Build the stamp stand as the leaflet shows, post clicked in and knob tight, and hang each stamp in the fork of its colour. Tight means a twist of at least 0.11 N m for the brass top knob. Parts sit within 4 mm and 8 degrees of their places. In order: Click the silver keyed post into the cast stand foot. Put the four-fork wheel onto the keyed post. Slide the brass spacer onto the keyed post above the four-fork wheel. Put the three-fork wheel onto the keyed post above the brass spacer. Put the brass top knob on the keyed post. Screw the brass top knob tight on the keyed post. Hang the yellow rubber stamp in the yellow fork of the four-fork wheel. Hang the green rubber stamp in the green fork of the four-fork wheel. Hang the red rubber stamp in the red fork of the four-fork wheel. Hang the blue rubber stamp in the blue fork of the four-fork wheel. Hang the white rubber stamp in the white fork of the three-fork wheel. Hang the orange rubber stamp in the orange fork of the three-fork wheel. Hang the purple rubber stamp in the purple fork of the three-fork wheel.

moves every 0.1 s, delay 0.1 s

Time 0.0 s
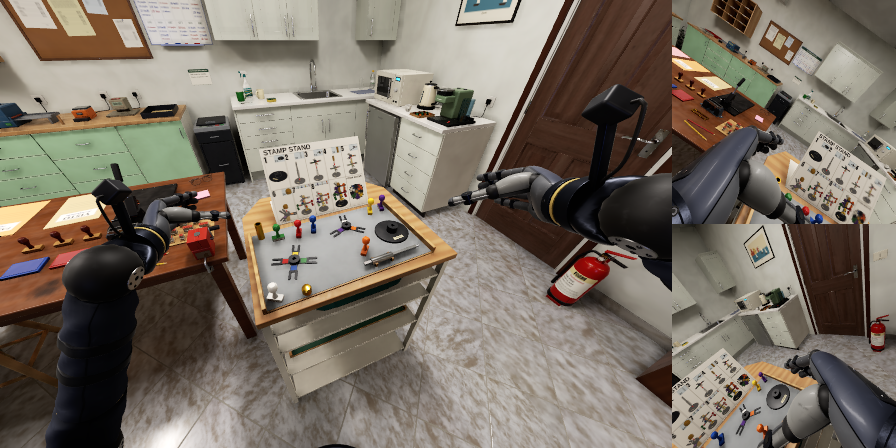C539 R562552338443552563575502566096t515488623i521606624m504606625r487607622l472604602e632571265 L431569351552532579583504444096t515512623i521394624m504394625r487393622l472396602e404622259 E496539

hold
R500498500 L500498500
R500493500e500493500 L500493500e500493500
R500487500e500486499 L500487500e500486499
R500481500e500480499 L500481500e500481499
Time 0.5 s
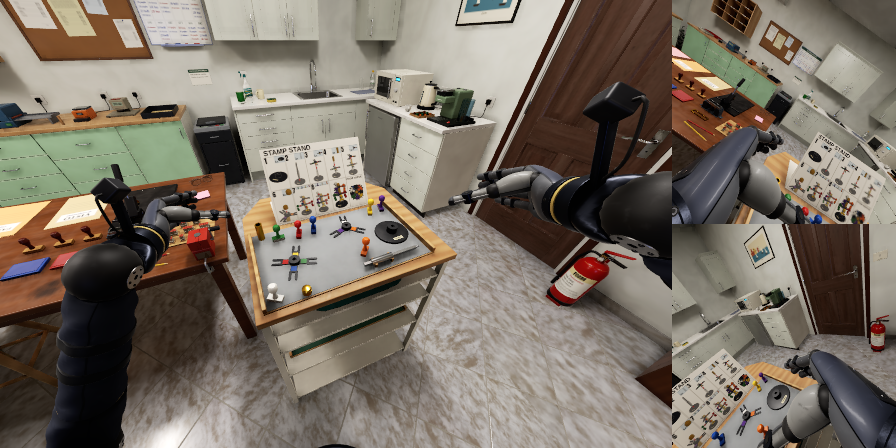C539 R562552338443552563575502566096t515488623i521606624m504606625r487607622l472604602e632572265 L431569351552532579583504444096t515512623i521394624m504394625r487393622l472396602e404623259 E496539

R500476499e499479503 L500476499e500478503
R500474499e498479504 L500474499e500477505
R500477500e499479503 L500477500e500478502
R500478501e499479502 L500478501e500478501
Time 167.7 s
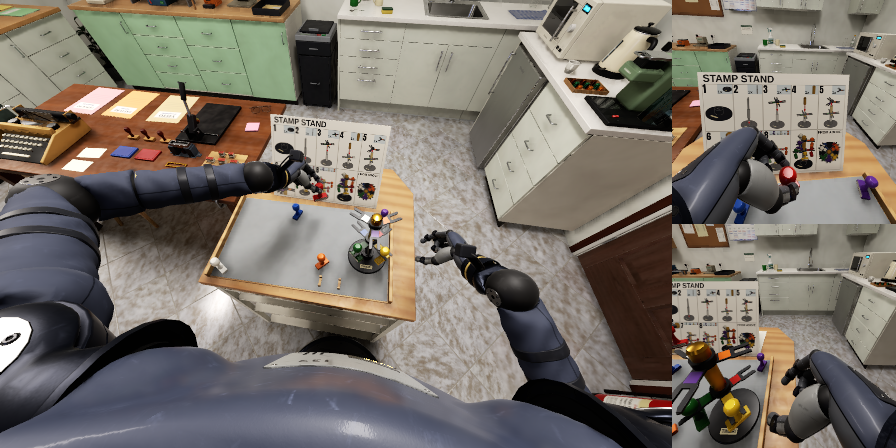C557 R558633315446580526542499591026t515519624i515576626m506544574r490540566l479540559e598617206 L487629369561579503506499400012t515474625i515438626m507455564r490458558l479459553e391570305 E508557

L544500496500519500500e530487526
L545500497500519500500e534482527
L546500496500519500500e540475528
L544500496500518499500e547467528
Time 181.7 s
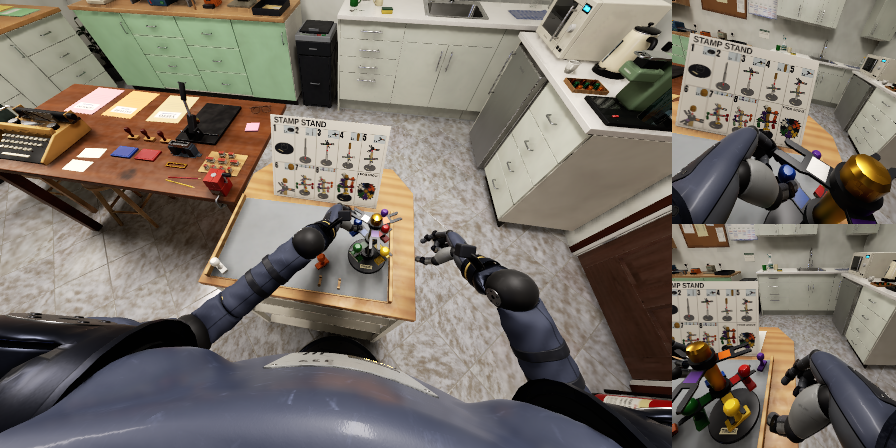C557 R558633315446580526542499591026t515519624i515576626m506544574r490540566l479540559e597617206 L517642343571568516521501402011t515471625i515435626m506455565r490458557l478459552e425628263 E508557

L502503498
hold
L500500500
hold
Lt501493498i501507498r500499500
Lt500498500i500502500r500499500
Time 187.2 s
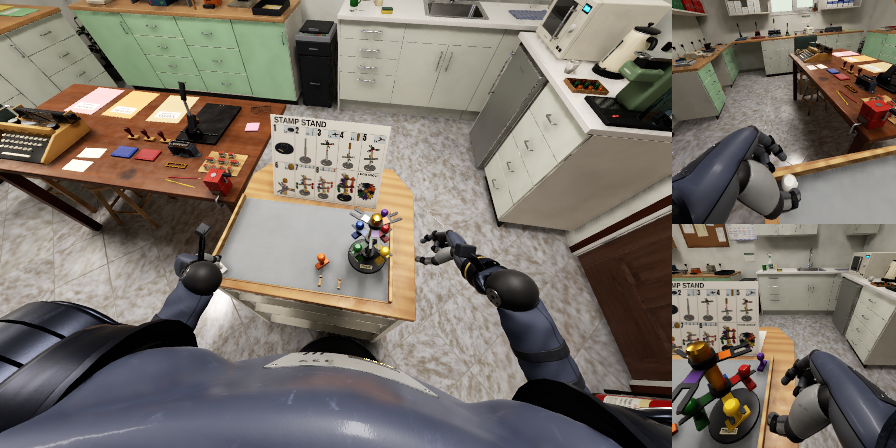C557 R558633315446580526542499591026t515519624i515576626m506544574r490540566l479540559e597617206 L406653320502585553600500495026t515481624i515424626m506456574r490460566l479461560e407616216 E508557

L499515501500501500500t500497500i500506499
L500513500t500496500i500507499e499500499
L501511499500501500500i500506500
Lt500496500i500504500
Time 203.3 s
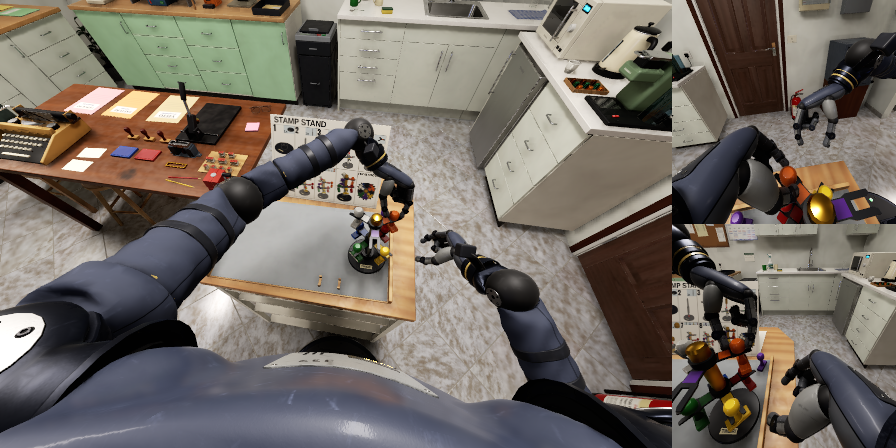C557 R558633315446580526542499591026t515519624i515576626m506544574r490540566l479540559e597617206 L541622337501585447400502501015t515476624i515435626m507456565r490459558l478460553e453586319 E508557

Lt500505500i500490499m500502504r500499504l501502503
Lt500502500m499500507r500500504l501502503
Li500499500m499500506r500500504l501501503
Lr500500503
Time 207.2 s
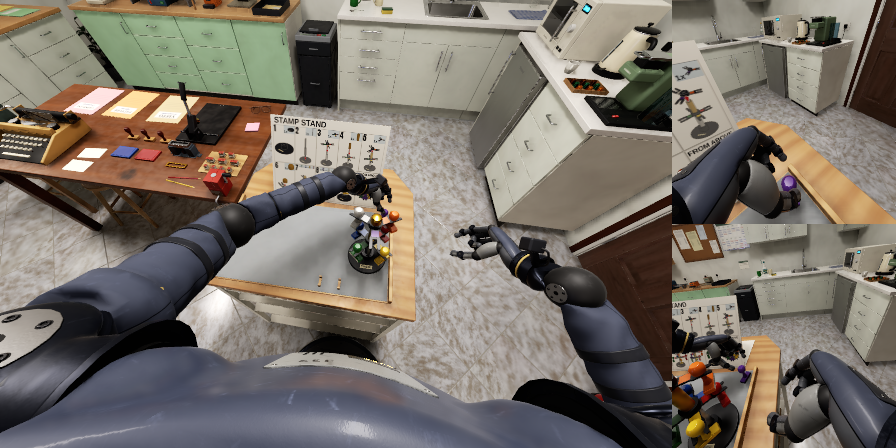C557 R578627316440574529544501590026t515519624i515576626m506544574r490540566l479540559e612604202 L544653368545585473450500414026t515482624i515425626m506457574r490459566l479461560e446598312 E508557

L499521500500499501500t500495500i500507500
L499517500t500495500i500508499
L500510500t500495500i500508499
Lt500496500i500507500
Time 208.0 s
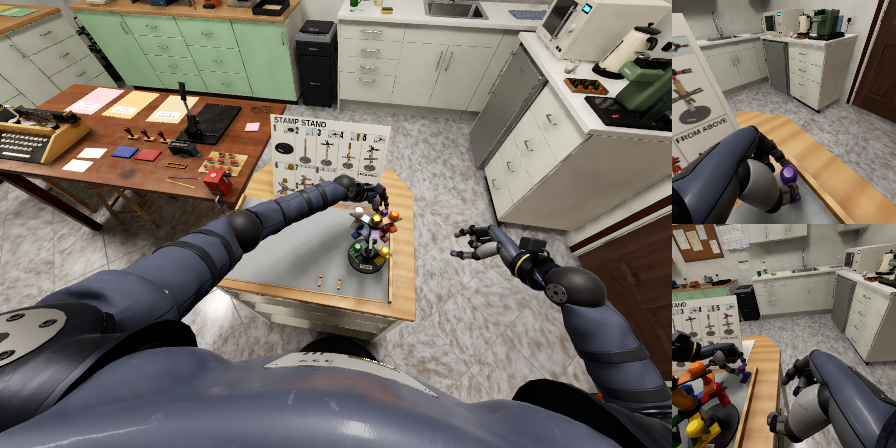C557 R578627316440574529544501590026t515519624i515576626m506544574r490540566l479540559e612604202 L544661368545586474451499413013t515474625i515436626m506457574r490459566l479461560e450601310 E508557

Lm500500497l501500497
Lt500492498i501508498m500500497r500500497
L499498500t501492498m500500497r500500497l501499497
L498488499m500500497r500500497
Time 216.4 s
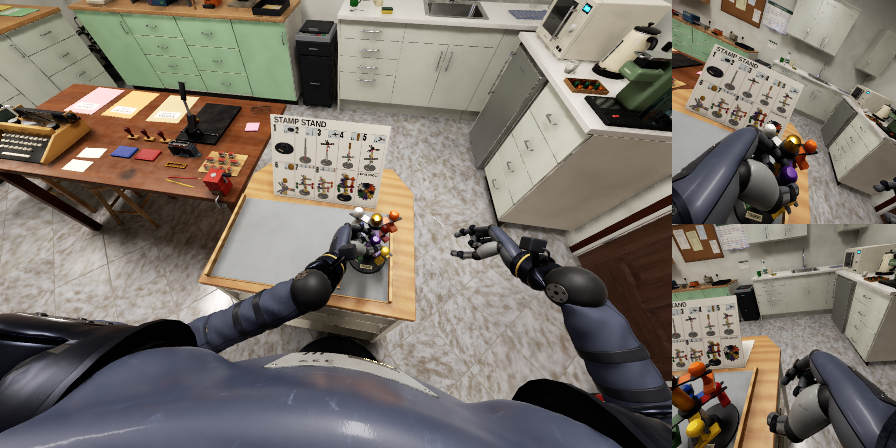C557 R578626316440574529544501590026t515519624i515576626m506544574r490540566l479540559e612604202 L524623317583551524529500404013t515475625i515438626m507456574r490460565l478461559e420627258 E508557

L500499500500497500500m500500497r500500497l501499498
L500497500500494500500m500500497l500500498
L500498499500491500500m500500497r500500497l500500498
L501499498500489500500m500500497l500500498e520507486
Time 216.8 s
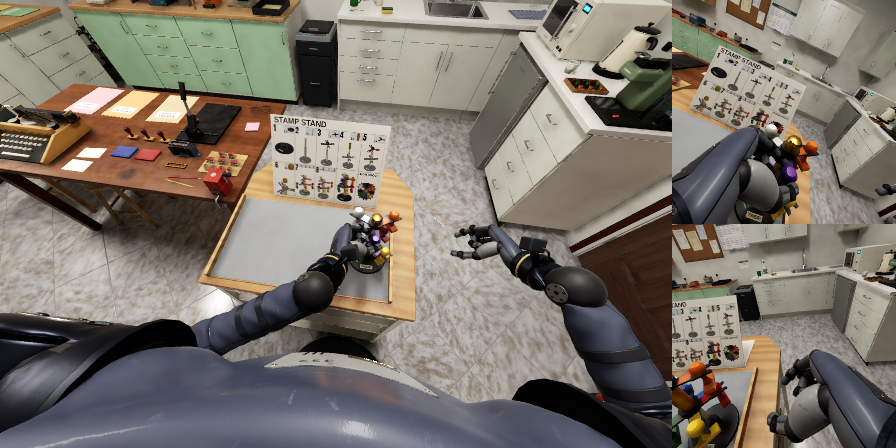C557 R578626316440574529544501590026t515519624i515576626m506544574r490540566l479540559e612604201 L524622318581551528533499405012t515474624i515438626m507456569r490460561l479460555e422628256 E508557

L501500497500487500500
L501499498500487500500m500500497r500499498l500499499
L501500498499487500500
L501500498500487500500
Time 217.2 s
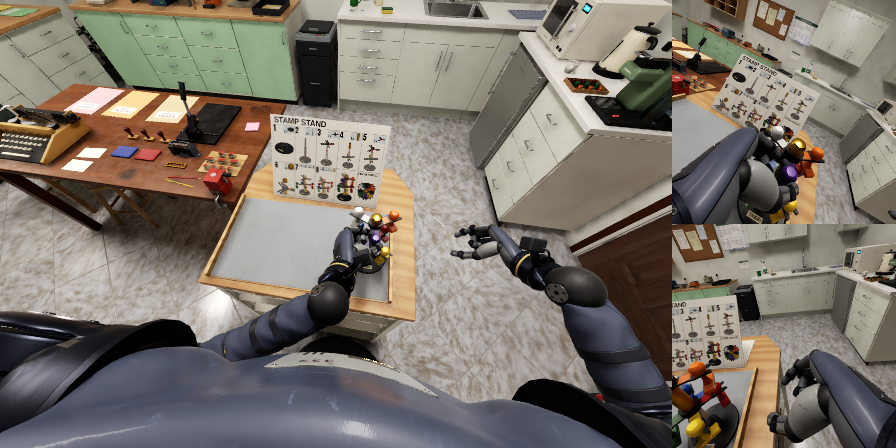C557 R578626316440574529544501590026t515519624i515576626m506544574r490540566l479540559e612604202 L524622317575551542549499413012t515474624i515438626m507456566r490460559l479460553e431631249 E508557

L501500498500487500500t500492498m500499499r499498499l500499499e523502488
L501500498500487500500
L501500499500487500500
L501500499499487500500
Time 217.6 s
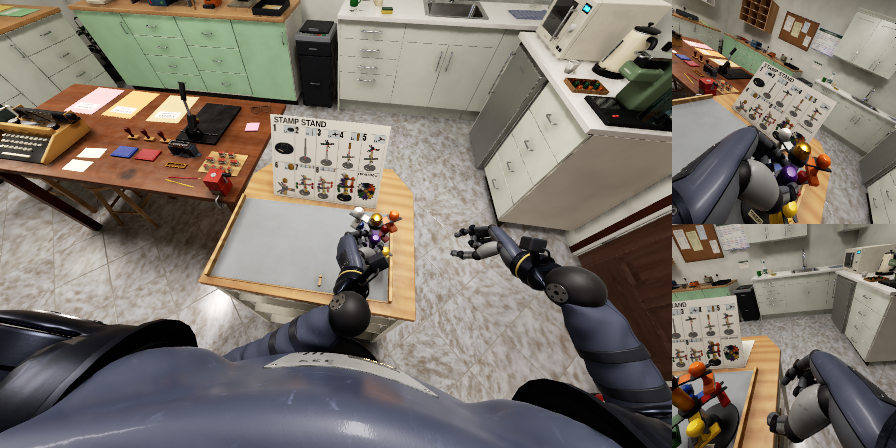C557 R578626316440574529544501590026t515519624i515576626m506544574r490540566l479540559e612604202 L524622317567551553563499422012t515474624i515438626m507456564r490458557l478459552e441632243 E508557

L501500499499487500500e524499493
L502500498500487500500e520499502
L502500499500488500500e516500511
L501500499500489500500e514500514
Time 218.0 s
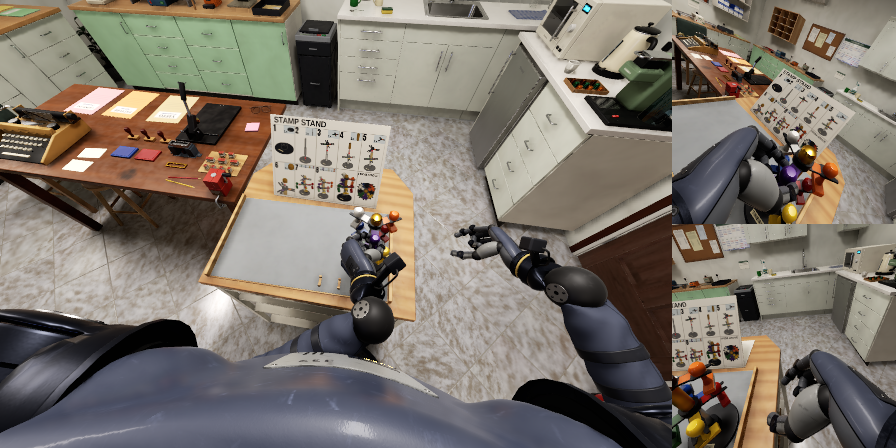C557 R578626316440574529544501590026t515519624i515576626m506544574r490540566l479540559e612604202 L524622317554551566578499437012t515474624i515438626m507455564r490458557l478458552e451632241 E508557

L500501500500491500500e511499512
L500502500499494500500e507499509
hold
L500500499500499500500
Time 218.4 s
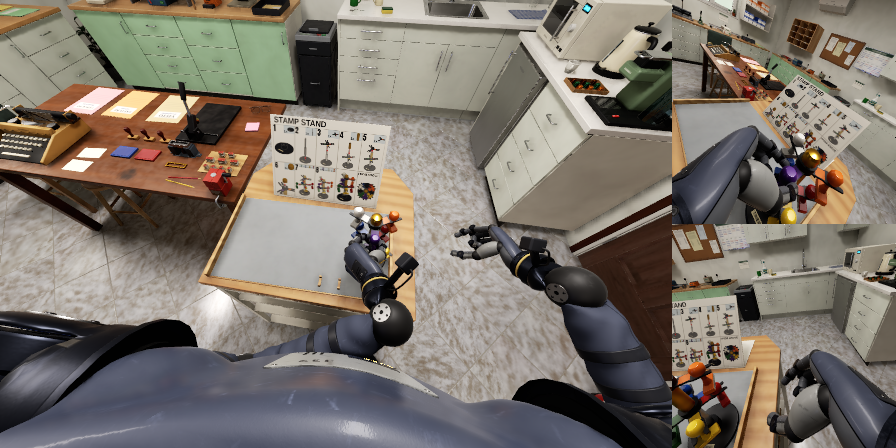C557 R578626316440574529544501590026t515519624i515576626m506544574r490540566l479540559e612604201 L524623317545552573586498448012t515474624i515438626m507455564r490458557l478458552e455631245 E508557

hold
hold
Lt501494499i501506499
L500500501t500498500i500502500e498500506
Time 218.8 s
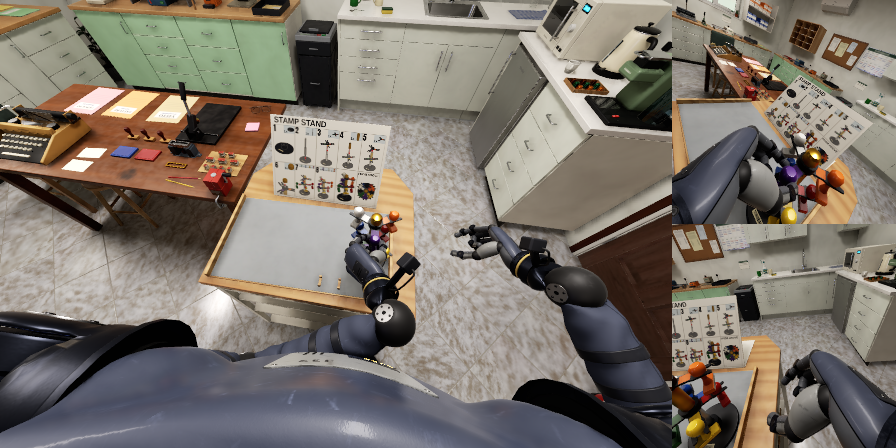C557 R578626316440574529544501590026t515519624i515576626m506544574r490540566l479540559e612604202 L524623317544551573586498449012t515474624i515438626m507455564r490458557l478458552e456631245 E508557

Lt500501500i500499500e497500509
Lt500502500i500498500
Lt500503500i500497500
Lt500504500i500496500
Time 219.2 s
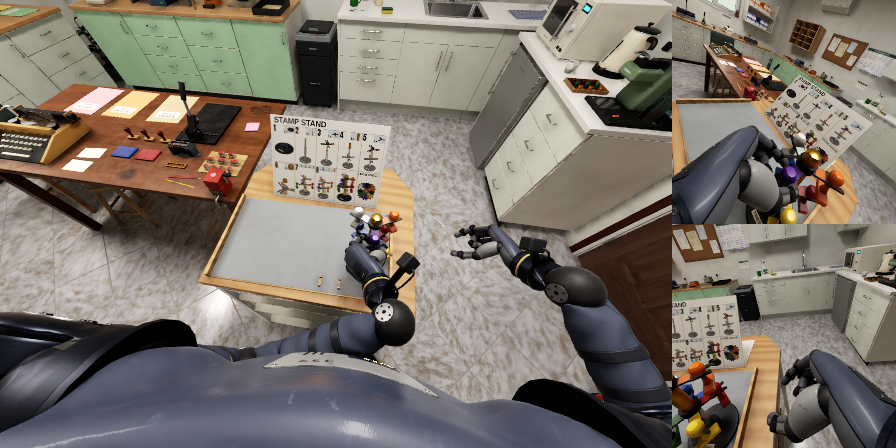C557 R578626316440574529544501590026t515519624i515576626m506544574r490540566l479540559e612604201 L524623317544551573586498449015t515476624i515436626m507455564r490458557l478458552e455631248 E508557

Lt500508500i500489499m500499503r500501504l500501502
Lt501504500i500491499m500501507l501503503
Lm499500506l500501503
Lm499501505r500500502
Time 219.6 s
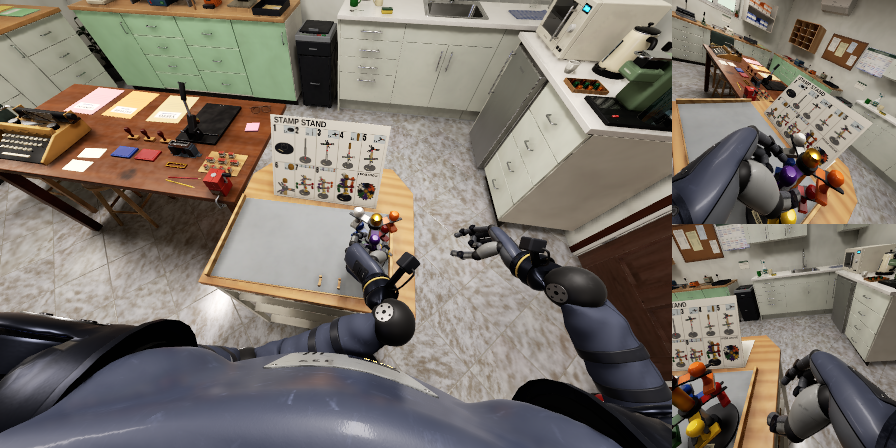C557 R578626316440574529544501590026t515519624i515576626m506544574r490540566l479540559e612604202 L524623317544551573586498449026t515482624i515426625m507456569r490459561l478460554e455632248 E508557

Lm500501504r500500502l500500502
hold
Lm500500502r500500502
Lr500500502l501500502
Lr500500502
L500499500
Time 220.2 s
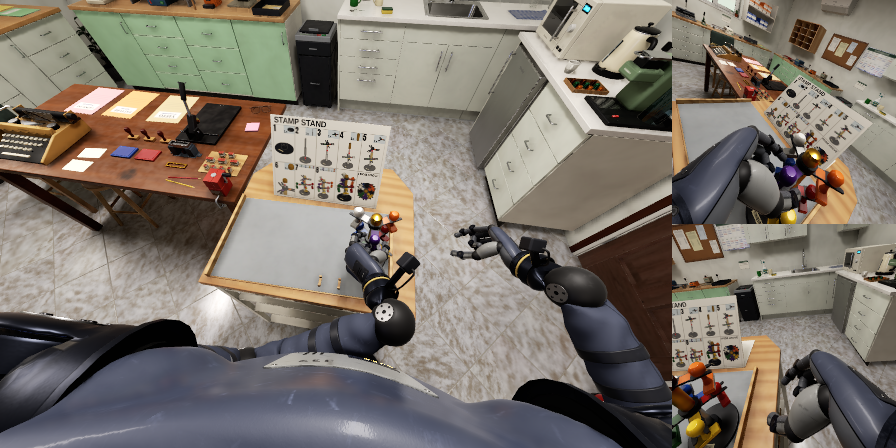C557 R578626316440574529544501590026t515519624i515576626m506544574r490540566l479540559e612604202 L524623317544551573586498449026t515481624i515425625m506456574r490459564l478461558e455631248 E508557

L500491500r500501501l500500502e501500511
L498482500e502499521
L493478501r500501501e499498525
L486479501e493498521
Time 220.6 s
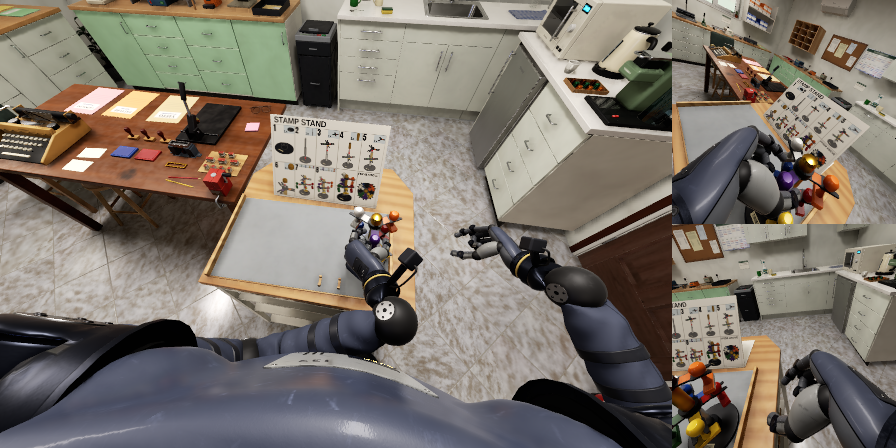C557 R578626316440574529544501590026t515519624i515576626m506544574r490540566l479540559e612604202 L523618317545551573586498449026t515481624i515425625m506456574r490460565l478461560e455631252 E508557

L471488502e481502497
L458499502e467504479
L451505503
L450507505
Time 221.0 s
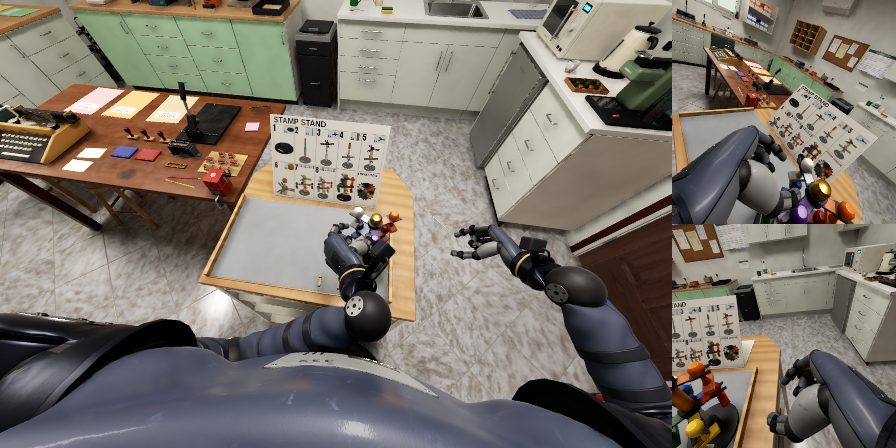C557 R578626316439574529544501590026t515519624i515576626m506544574r490540566l479540559e611604202 L510614318545552573586498449026t515481624i515425625m506456574r490460566l478461560e447632252 E508557

L452511510500499500500
L455514514500498501500e451492498
L458517517501497501500e454489501
L460519519501497501500e458487501
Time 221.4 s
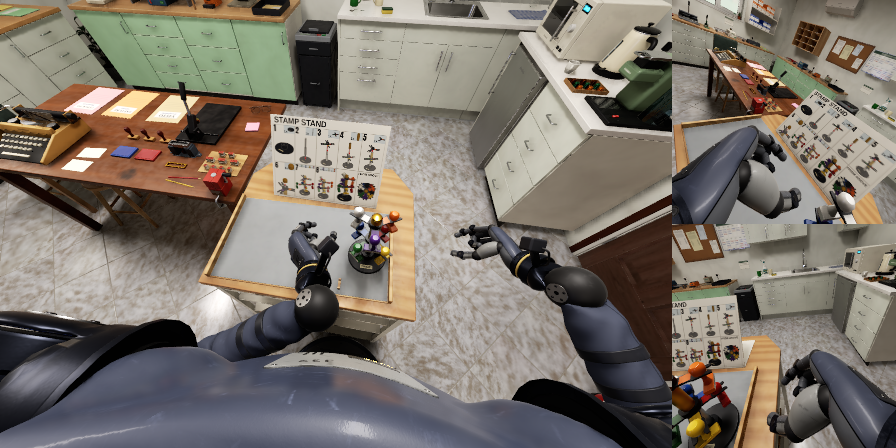C557 R578626316440574529544501590026t515519624i515576626m506544574r490540566l479540559e612604201 L490619323543552574587499450026t515481624i515425625m506456574r490460566l478461560e426630249 E508557

L465518518500497501500e465487500
L471515516e473488501
L479512513500498500500e481491500
L485508509e488494500
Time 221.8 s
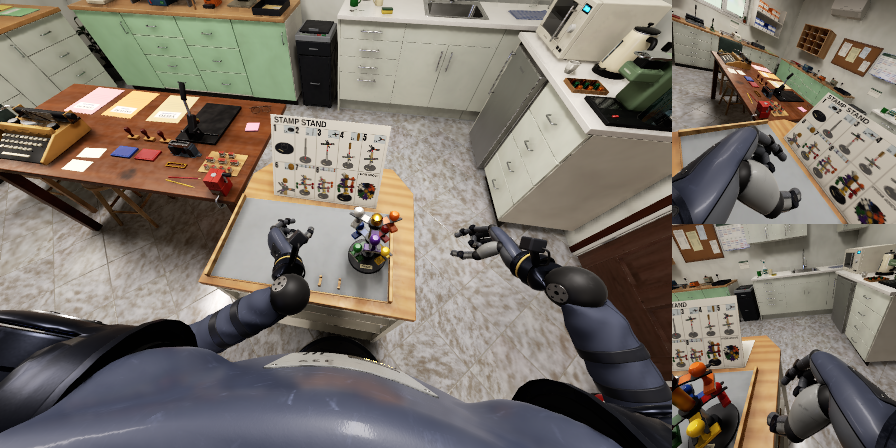C557 R578626316440574529544501590026t515519624i515576626m506544574r490540566l479540559e612604202 L476626330540552575588500453026t515481624i515425625m506456574r490460566l478461560e411624250 E508557

L492503504e494497500
Le499499500
hold
hold
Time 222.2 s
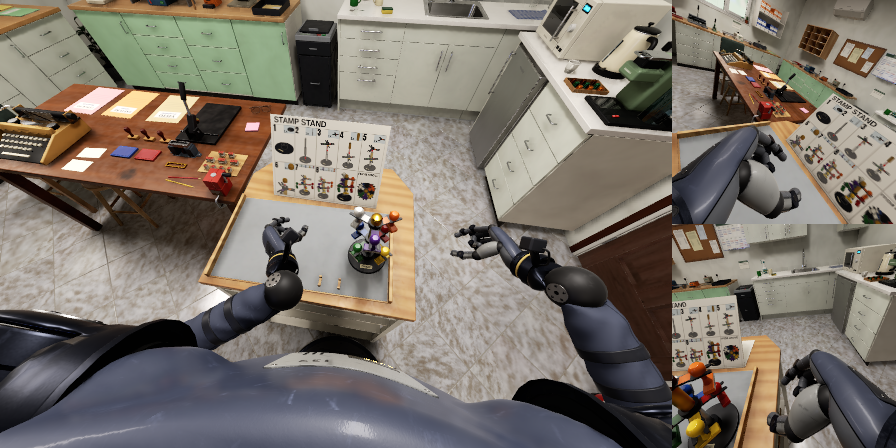C557 R578626316440574529544501590026t515519624i515576626m506544574r490540566l479540559e612604202 L473627332540552576589500454026t515481624i515425625m506456574r490460566l478461560e407623250 E508557

hold
hold
hold
hold
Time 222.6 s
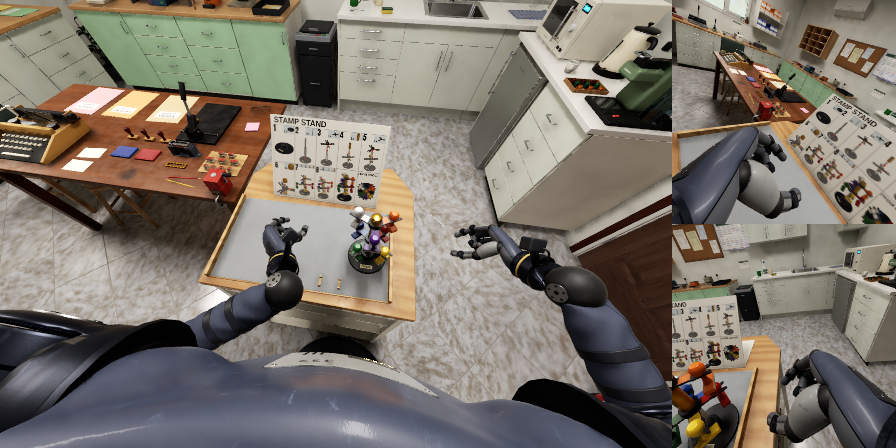C557 R578626316440574529544501590026t515519624i515576626m506544574r490540566l479540559e612604202 L473627332540552576589500454026t515481624i515425625m506456574r490460566l478461560e407623250 E508557

hold
hold
hold
hold
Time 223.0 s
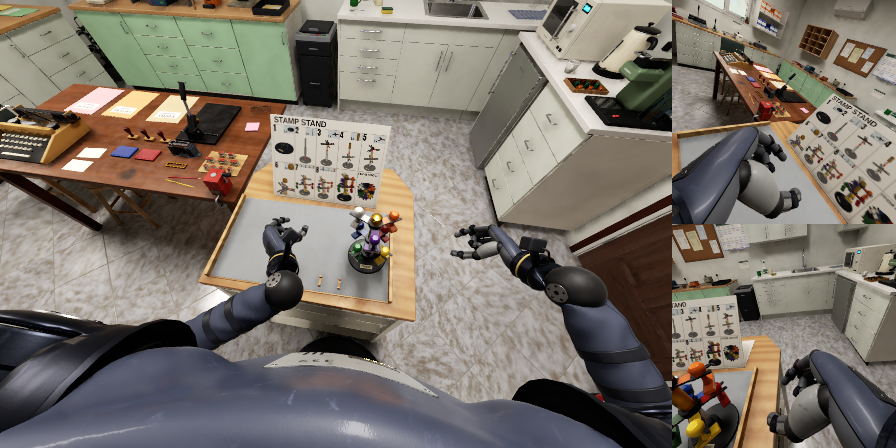C557 R578626316440574529544501590026t515519624i515576626m506544574r490540566l479540559e612604202 L473627332540552576589500454026t515481624i515425625m506456574r490460566l478461560e407623250 E508557

done
